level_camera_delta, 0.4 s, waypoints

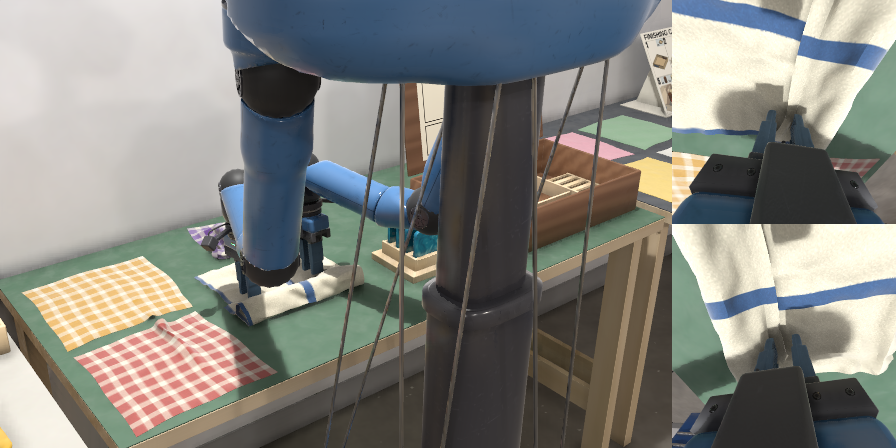R -60 843 1595, 8 99 -9, -59 12 80, 24. L -189 849 1503, 7 99 -10, 59 -12 -80, 24. Base. Camera 1678, 0 42 91, 100 1 0

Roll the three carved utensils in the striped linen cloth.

R494496509500500500500 L494496508 B500500500
